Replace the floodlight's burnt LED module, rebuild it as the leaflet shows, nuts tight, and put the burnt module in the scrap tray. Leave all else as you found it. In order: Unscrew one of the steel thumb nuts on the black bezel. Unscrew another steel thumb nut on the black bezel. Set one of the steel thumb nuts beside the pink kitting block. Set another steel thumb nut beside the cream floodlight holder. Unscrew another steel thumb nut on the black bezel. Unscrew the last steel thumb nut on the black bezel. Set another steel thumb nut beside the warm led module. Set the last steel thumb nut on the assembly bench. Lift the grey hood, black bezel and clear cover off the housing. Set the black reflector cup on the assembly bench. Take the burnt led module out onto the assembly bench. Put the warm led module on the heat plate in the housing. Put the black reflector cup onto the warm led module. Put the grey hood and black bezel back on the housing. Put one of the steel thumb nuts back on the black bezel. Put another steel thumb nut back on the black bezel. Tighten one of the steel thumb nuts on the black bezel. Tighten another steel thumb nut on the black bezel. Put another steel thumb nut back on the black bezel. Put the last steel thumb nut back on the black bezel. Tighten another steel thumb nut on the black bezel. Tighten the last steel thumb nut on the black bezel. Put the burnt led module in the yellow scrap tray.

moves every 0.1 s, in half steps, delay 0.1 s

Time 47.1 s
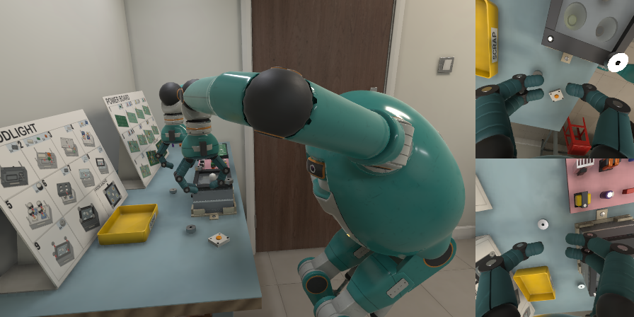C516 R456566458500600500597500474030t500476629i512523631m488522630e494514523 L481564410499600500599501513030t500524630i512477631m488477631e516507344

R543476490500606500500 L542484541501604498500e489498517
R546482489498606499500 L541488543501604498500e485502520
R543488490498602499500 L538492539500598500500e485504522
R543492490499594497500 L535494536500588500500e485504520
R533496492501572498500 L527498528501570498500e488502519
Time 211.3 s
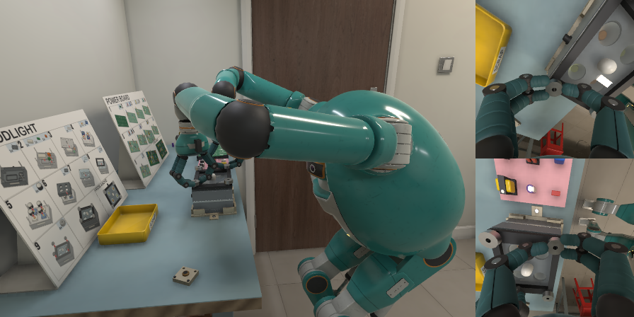C516 R493568456500600500600500501015t500483629i512515629m488515629e502498530 L472567422500600500592500538015t500518630i512485630m488485630e505519356

R501500498500616500500 L498500499500618500500
R501500498500616500500e514474493 L498500499502616501500
R501500498498614499500 L498500499502616501500e497508501
R501500498500606500500t500507497m500496499 L498500499500608500500
R501500498500568500500i500495499m500497499 L497500501500568500500t500495498
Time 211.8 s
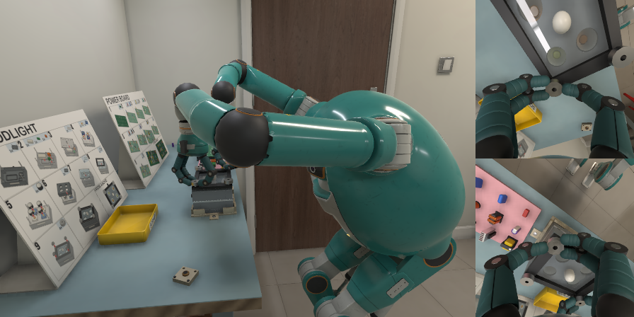C516 R493568456501600500548500413015t500483629i512515629m488515630e505491528 L472567422500600500577500436015t500518630i512485630m488485630e505521356

L497500501500524500500
R501500498500504500500t500507497
Rt500506497i500496498
Rm500498499
Rt500504498i500497499 Lt500497499
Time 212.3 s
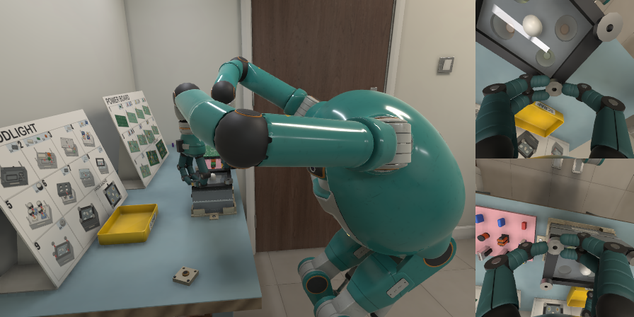C516 R493568456500600500529500404015t500482629i512515630m488515630e505491528 L472567422500600500562500421015t500518630i512485630m488486630e505522356

R501502498500496500500t500502500i500499500m500499500 Lt500499500i500501500m500501500
R501502498500494500500t500499500i500501500m500501500 L497500501500494500500t500501500i500499500m500499500
R501500498500486500500t500498500i500502500m500502500 L498500499500486500500t500502500i500498500m500498500
R500502500500472500500t500497499i500504500m500504500 L498500499500472500500t500503500i500496500m500496500
R500502500500438500500t500497499i500504500 L500500500500438500500i500496500m500496500
R500500500501404503500m500503500 L500500500500404500500t500502499e504486500
